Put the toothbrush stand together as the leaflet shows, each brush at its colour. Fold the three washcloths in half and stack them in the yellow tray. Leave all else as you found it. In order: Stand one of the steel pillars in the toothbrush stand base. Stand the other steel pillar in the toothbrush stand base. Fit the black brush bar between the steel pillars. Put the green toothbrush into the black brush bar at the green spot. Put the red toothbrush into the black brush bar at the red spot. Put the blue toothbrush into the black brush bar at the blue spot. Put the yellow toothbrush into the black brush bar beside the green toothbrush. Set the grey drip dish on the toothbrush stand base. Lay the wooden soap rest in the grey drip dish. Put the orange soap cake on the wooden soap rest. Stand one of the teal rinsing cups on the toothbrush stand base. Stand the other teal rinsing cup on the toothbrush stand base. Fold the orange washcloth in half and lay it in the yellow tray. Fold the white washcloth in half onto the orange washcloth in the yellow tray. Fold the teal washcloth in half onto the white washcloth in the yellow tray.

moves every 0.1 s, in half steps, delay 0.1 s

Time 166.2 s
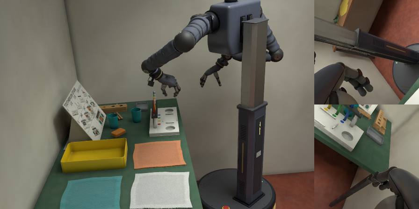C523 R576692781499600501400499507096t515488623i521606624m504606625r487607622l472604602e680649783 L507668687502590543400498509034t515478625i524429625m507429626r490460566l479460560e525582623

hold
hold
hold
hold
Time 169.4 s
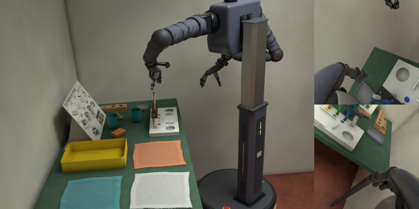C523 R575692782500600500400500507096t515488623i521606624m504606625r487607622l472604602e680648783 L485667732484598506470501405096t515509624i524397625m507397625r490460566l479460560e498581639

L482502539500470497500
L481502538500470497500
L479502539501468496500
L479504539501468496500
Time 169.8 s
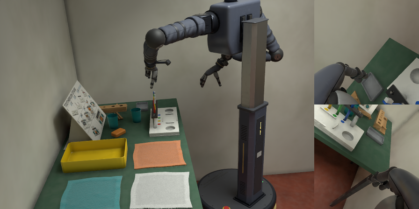C523 R576692782500600500400500507096t515488623i521606624m504606625r487607622l472604602e680648783 L481668740485599503493502400096t515509624i524397625m507397625r490460566l479460560e491581646

L481504538501468496500
L479502539500468497500
L479502539500468497500
L479502539501468496500
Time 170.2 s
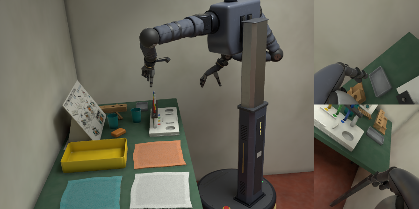C523 R576692782500600500400500507096t515488623i521606624m504606625r487607622l472604602e680648783 L477668748488599499513501401096t515509624i524397625m507397625r490460566l479460560e485581653

L481502538501468496500
L479502539501468498500
L479502539501468498500
L481502538501470496500
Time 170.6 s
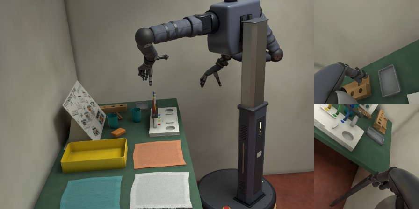C523 R576692782500600500400500507096t515488623i521606624m504606625r487607622l472604602e680648783 L472669757491600497539501408096t515509624i524397625m507397625r490460566l479460560e478583665

L481504538501470496500
L481506538501468496500
L484516533501470498500
L489528526501470498500
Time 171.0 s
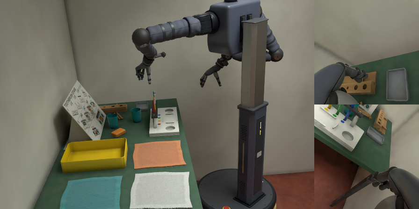C523 R576692782500600500400500507096t515488623i521606624m504606625r487607622l472604602e680648783 L468671765495600496559500419096t515509624i524397625m507397625r490460566l479460560e474585676

L490536525501470498500
L488536524503470500500
L489536522503470500500e493524551
L488534524502470501500e494524550
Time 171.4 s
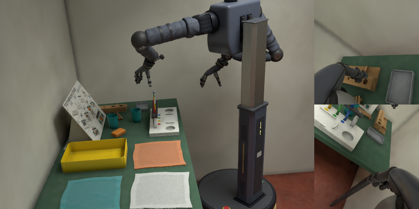C523 R576693782500600500400500507096t515488623i521606624m504606625r487607622l472604602e680649783 L465679770497600497576500435096t515509624i524397625m507397625r490460566l479460560e472591686

L490534525502470501500e496524554
L491536523501470498500e500526549
L490534525501472498500
L488536524503472500500
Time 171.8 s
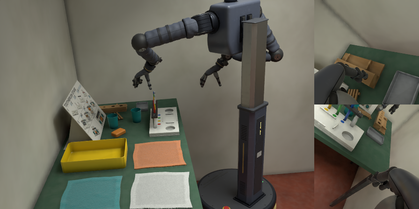C523 R576692782500600500400500507096t515488623i521606624m504606625r487607622l472604602e680649783 L463686775498600497587500451096t515509624i524397625m507397625r490460566l479460560e471595695

L488536524503470500500
L491534523503470500500
L491534523503470500500
L488536524501470498500
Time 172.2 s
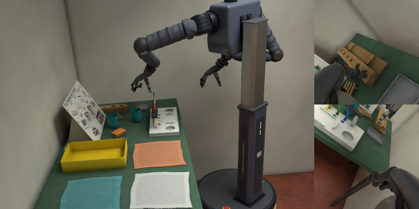C523 R576692782500600500400500507096t515488623i521606624m504606625r487607622l472604602e680649783 L461693780499600499596501472096t515509624i524397625m507397625r490460566l479460560e473602704

L488536524501470498500e514526549
L489536522503472500500e516526550
L493540517502478501500
L496544512500482500500
